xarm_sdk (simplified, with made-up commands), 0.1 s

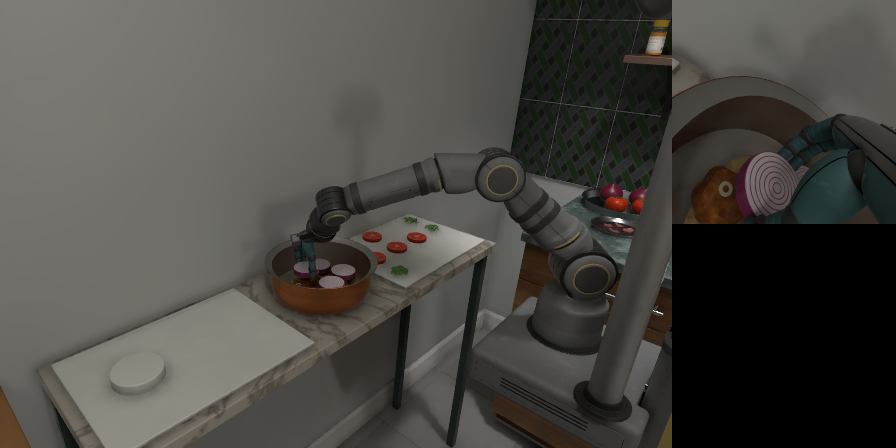R 547 292 69, 1 0 -100, 94 -35 1, 54, tips 13 7 105, 18 73 105, 4 73 106. Base. Camera -152 936 586, 63 -67 -40, -72 -69 2
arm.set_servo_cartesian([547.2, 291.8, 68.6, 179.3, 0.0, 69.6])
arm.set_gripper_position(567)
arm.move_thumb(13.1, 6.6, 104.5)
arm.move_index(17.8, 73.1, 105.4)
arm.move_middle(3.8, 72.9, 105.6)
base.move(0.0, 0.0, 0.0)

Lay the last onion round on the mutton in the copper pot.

arm.set_servo_cartesian([547.6, 291.5, 50.0, 179.3, -0.1, 69.6])
arm.set_gripper_position(411)
arm.move_thumb(13.1, 10.6, 104.5)
arm.move_index(17.7, 70.2, 105.5)
arm.move_middle(3.8, 72.1, 105.6)
base.move(-0.1, -0.1, 0.0)
